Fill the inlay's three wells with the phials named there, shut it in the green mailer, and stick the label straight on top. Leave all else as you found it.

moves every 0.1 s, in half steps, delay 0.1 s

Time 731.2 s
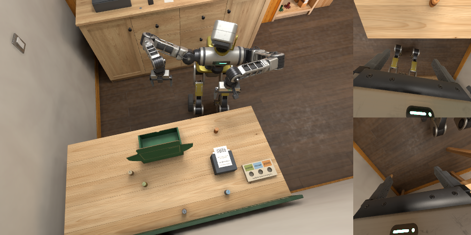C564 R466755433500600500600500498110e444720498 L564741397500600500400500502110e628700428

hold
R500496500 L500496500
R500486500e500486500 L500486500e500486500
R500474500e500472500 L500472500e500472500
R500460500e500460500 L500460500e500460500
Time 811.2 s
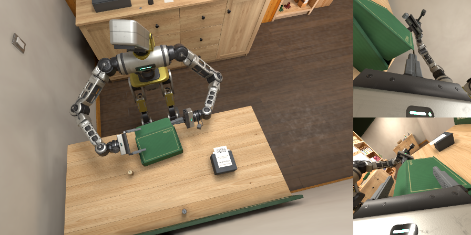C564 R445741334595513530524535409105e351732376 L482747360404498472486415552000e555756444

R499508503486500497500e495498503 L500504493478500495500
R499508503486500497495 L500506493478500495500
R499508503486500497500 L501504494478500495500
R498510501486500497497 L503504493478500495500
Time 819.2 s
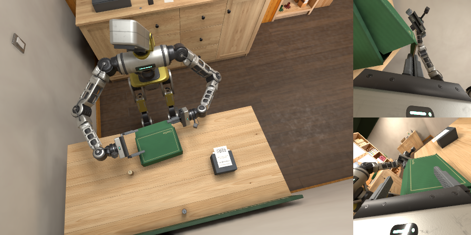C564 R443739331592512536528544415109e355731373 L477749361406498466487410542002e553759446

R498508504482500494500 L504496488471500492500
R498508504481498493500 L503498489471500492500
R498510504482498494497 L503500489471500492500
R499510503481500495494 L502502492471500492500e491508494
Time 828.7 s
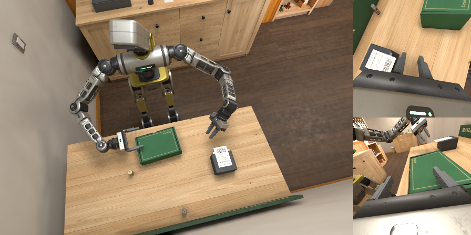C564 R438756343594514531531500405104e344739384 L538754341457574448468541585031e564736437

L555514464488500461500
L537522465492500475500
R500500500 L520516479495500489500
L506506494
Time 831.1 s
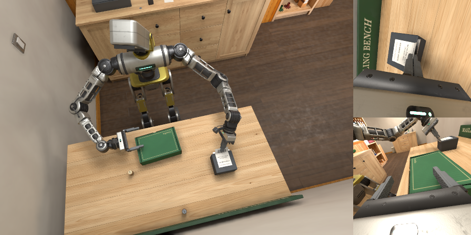C564 R438756343594514531531500405104e344738384 L554760321481578441485557581000e557734423

R507488477518506515500 L500446500
R510484466528510523500 L498428501
R513482459537514529481 L497422499
R513482457540516531500 L484428501
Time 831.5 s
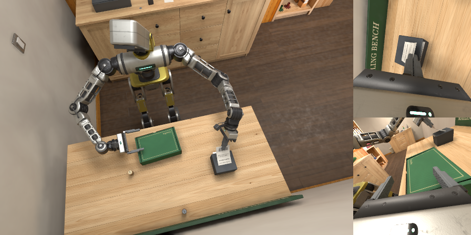C564 R440753337594521528524519405104e346736381 L554748321481578441484557581000e557731421

R514482458542516533461 L464438503
R512488462542516533500 L428454505500498500500
R511490465542516533479 L395468506e493494488
R509494469540518531500 L374482509500498500500
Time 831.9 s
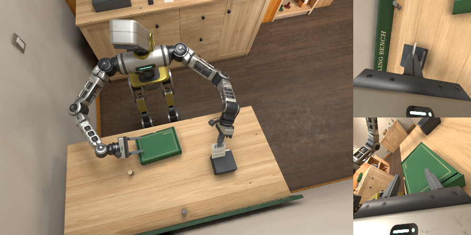C564 R443750329590536526505550414051e351728375 L543736321481578441484557580000e557726418

R509496473540518531480 L371488511500496500500
R509498476542518533500 L369492512
R507498477540518534478 L369492512501496502500
R506498480539520533500 L370494514
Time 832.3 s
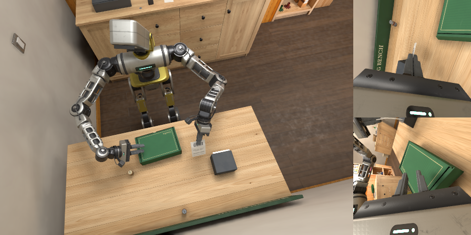C564 R445749323583549527479572433009e359721369 L515733324483578440482557580000e553727414

R507500484539520533500 L368494515498496501500
R508502486539518533500 L369494517500496500500
R509506488536518532500 L371496516500496500500
R506518491526514524500 L374502516500496500500
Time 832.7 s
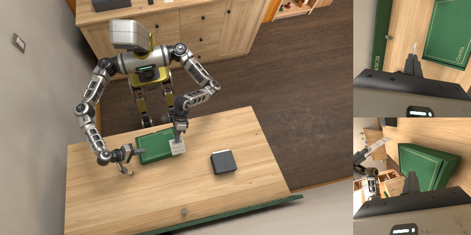C564 R446750320573560532453579460000e368715365 L487732327485578440479557579000e542727404

R503526493517510516500 L379508518
R501520497510506508500 L408522514500498500500
R500508500 L442530510
L475524506501498502500
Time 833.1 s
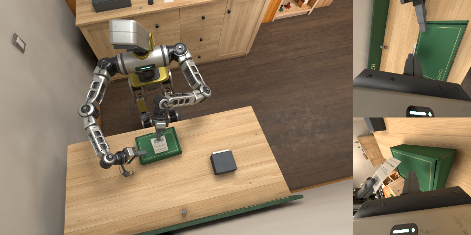C564 R447753318569564534443577472000e375715364 L465735330486578439478558579000e528726395

hold
hold
hold
hold
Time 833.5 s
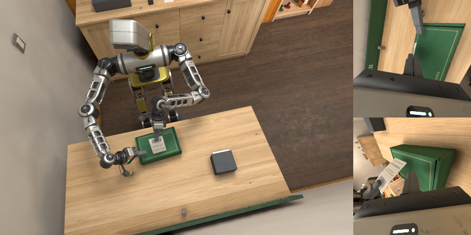C564 R447753319569564534443577472000e375715364 L463737330486578439477557579000e526728395

L499520498
L497538502
L493542516
L491536531
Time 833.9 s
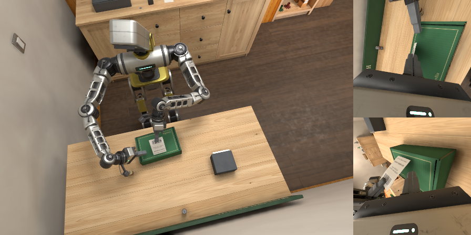C564 R447753319569564534443577472000e375715364 L463742330486578439477557579000e527730395

L490534537
R504500500 L490538534
R523504507e510494496 L493542528
R547510516 L495546522
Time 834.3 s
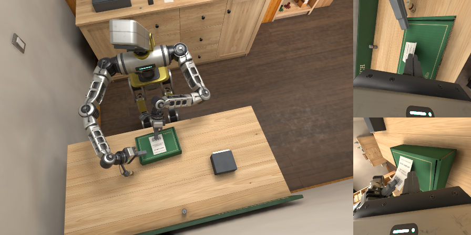C564 R447754319569564534443577472000e375715364 L461750338486578439477557579000e528736398

R569516524 L495548515
R580524526499498503500 L496544509
R567528522 L499526503
R547532516500500500500 L501510502
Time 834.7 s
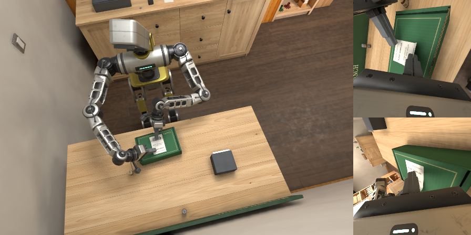C564 R462757324568565534442576471000e381715363 L460759341486578439477557579000e529741401

R520532506
R507528500 L500500500500500500513
R502520499
hold
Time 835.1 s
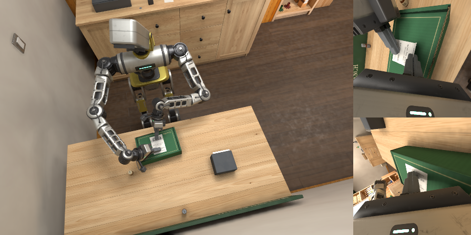C564 R466761325569564534443577471000e385718363 L460759341486578439477558578012e529741401

hold
L502498499
L504484510
L512468523
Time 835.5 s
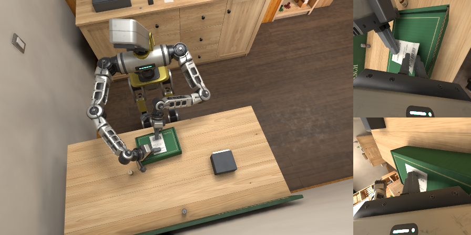C564 R466761325569563534443577471000e385718363 L460759341486578439477557579013e530742401

L529460532
R500516500 L550460535500500500535
R500504500 L581468528
R501492502 L604476521500500500540
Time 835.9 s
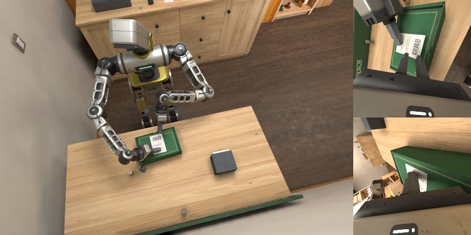C564 R466761325569563534443577471000e384718363 L467750348486578439477558578036e535739403

R496484517 L616482518500500500522
R490484534 L613484515
R486496542 L592486512
R487512541 L564490508
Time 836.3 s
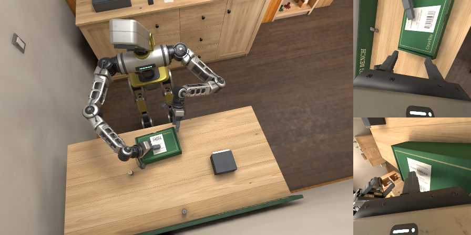C564 R465759330568564534442576471000e379716363 L491747352486577438477558578071e552736418

R491524524 L535494504
R496528509
R498520501
hold
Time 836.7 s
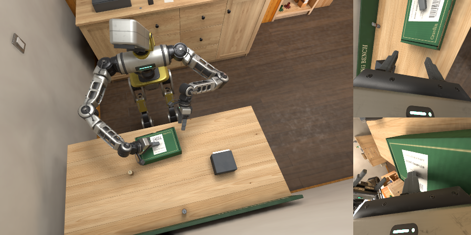C564 R463762334569564534443577471000e373717364 L497745353486577438477558578071e558735425

hold
R500516500
R500504500
R499490503
R495484519e482480504
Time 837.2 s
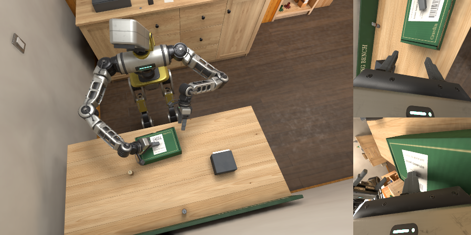C564 R463762334569564534443577472000e373717364 L497746353486578438477558578071e558735424

R490484534e466478509
R486498542
R489512540
R494522525
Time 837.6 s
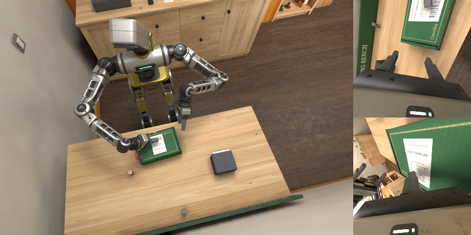C564 R462760340569564534442577471000e368714365 L497746353486578439477558578071e558735424

R496528509 L500500500
R498520501
hold
hold
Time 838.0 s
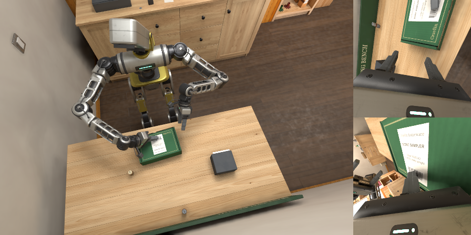C564 R461762343569564534443577471000e365716366 L497745353486578438477558578071e558734424

hold
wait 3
L502502496
hold
hold
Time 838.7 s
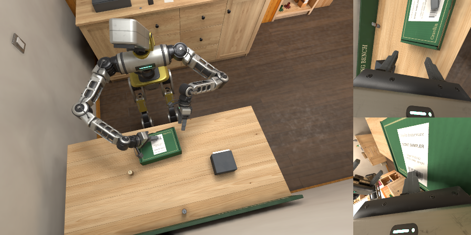C564 R461762343570563534444577471000e365716366 L497746353486578438477558578071e558735425

hold
R498492501
R497468502
R490440506
R475430513500500500540
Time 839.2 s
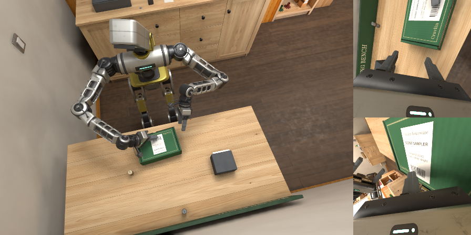C564 R460758343569564534442577472000e365714366 L498746353486578439477558578071e558735425

R448438530
R423452547500500500540
R408460557500500500530
R411464557
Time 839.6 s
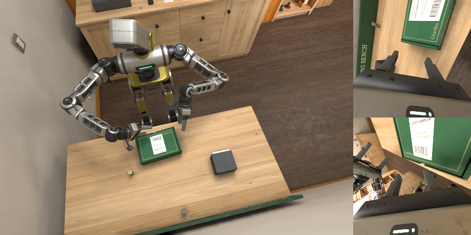C564 R448746351569564534442577471069e353708372 L497746353486578439477558578071e558735425

R429470548
R449480536
R472490519
R490496506500498500500
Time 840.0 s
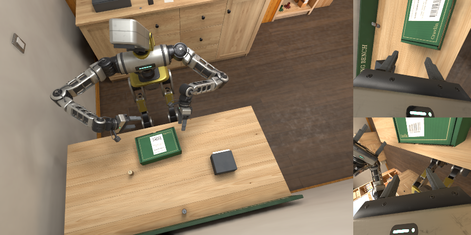C564 R434740360569564533442577472070e338707383 L497746353486578439477558578071e558735425

R500500500
hold
hold
hold
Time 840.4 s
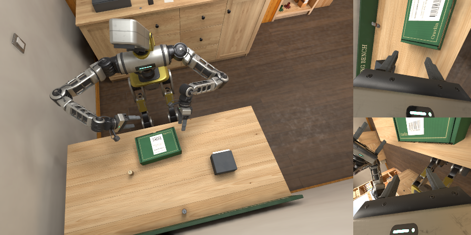C564 R434740360569564534443577471070e337707384 L498746353486578439477558578071e558735425

hold
hold
hold
hold
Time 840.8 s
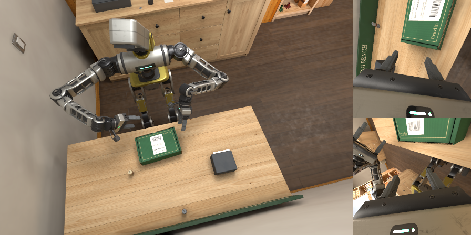C564 R434740360569564534443577471070e337707384 L498746353486578439477558578071e558735425

hold
hold
hold
hold
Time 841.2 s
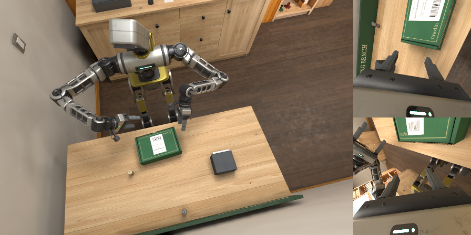C564 R434740360569564534443577471070e337707383 L498746353486578439477558578071e558735425

done
